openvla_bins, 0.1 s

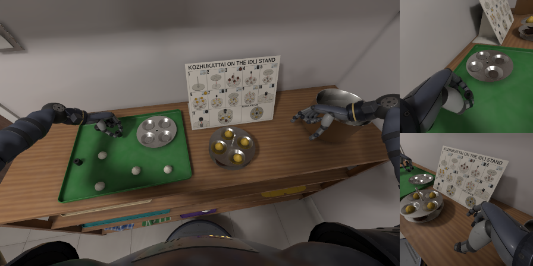R 393 -19 610, -45 67 59, -44 -74 51, 52, tips 15 1 125, 15 92 126, 6 44 74, -10 40 66, -21 39 60. L -370 -5 720, 33 69 64, -51 70 -50, 9, tips 16 -28 124, 16 -60 126, 7 -44 66, -10 -40 59, -21 -40 53. Base. Head -3 55. Camera 642, 0 -57 -82

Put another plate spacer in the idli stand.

128 128 128 128 128 128 138 128 128 128 128 128 128 128 128 128 128 128 128 128 128 128 145 127 122 128 128 128 0 128 128 128 128 128 128 128 128 127 128 128 128 128 128 127 128 128 128 128 128
